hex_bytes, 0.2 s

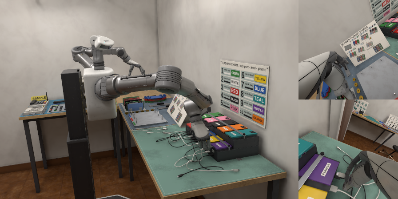R 265 569 1182, 17 97 19, 8 18 -98, 0, tips 18 39 122, 22 53 123, 7 48 68, -11 47 61. L -120 300 1985, 0 100 0, -97 0 -24, 104, tips 9 10 133, 25 -112 135, 6 -113 135, -11 -113 131. Base. Camera 633, -1 24 97, 100 5 0

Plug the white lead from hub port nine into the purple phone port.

82C7FB809800800800FFF8008008008008008008008008008008008008048007FF800800800000800800800800800800800800800800800800800800800
